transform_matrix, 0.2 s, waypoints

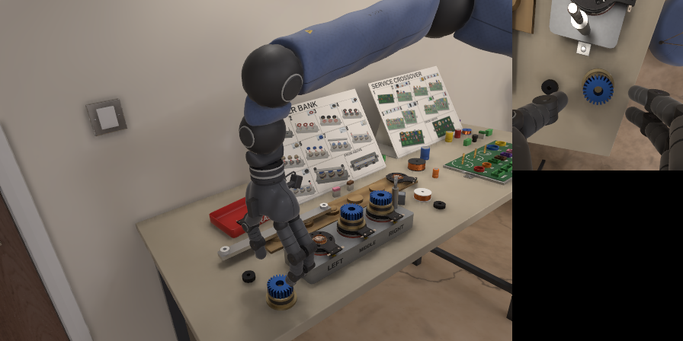R 694 245 955, -1 0 -100, -100 0 1, 76, tips 0 -50 176, 15 48 178, -15 49 178. Base. Camera 296 594 1382, 71 -58 -40, -66 -74 -11
matrix: -0.003 -1.000 -0.013 0.694 -1.000 0.003 0.000 0.245 0.000 0.013 -1.000 0.955; gripper: 0.076; thumb: 0.000 -0.050 0.176; index: 0.015 0.048 0.178; middle: -0.015 0.049 0.178
base: 0.000 0.000 0.000

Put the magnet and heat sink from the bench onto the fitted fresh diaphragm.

matrix: -0.159 -0.987 -0.008 0.694 -0.987 0.159 -0.001 0.248 0.002 0.008 -1.000 0.937; gripper: 0.077; thumb: 0.000 -0.051 0.176; index: 0.015 0.049 0.178
base: 0.000 0.000 0.001
